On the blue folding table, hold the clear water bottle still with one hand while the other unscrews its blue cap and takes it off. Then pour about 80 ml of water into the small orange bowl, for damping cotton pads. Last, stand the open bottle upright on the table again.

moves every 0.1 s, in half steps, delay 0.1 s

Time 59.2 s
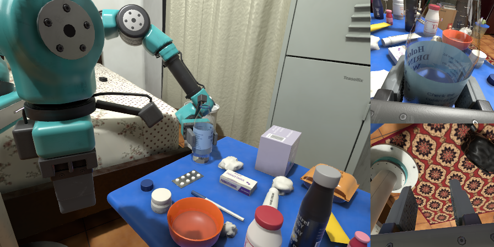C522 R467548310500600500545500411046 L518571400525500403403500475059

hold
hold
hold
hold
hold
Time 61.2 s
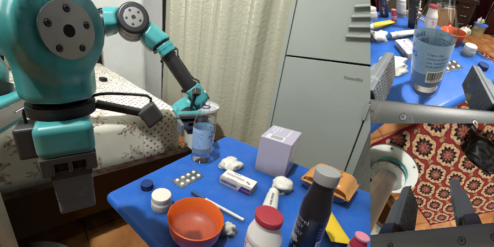C522 R467548310500600500545500411046 L513569417525500403403500475094

L484444558
L489442546
L492454530
L494470519
L496486510
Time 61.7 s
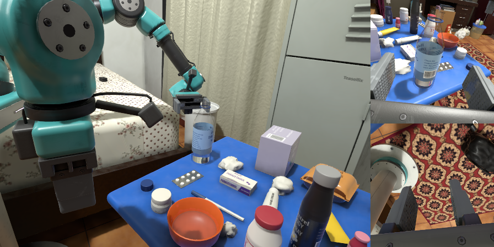C522 R467548310500600500545500411046 L510555430526500403403500474094

L499494504
hold
hold
hold
hold
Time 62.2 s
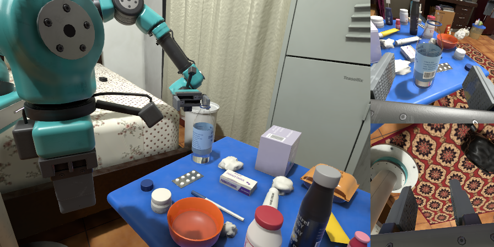C522 R467548310500600500545500411046 L510554431525500403403500475094

hold
hold
hold
hold
hold
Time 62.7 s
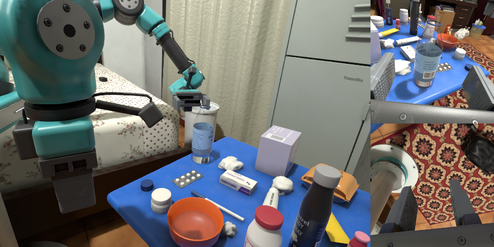C522 R467548310500600500545500411046 L510554431525500403403500475094

hold
hold
hold
hold
hold
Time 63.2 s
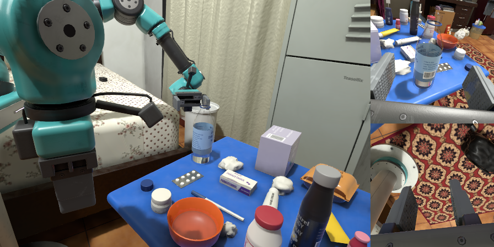C522 R467548310500600500545500411046 L510554431525500403403500475094

hold
hold
hold
hold
hold
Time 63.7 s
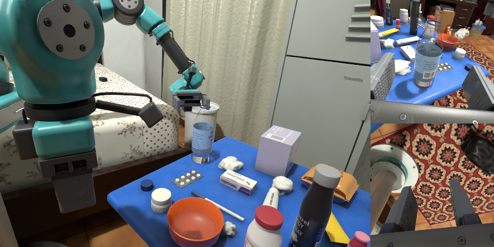C522 R467548310500600500545500411046 L510554431525500403403500475094

done
